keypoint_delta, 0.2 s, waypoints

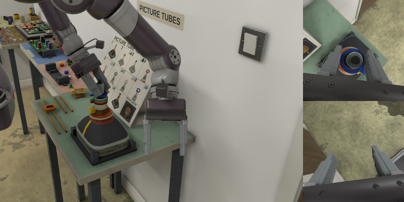R 47 443 595, 3 81 -59, -100 -1 -6, 74. L -157 465 964, 54 81 -22, -37 0 -93, 49. Base. Camera 690, 2 46 89, 100 -3 0

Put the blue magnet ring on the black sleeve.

R500500500 L500500501502500508496500490 B500500500
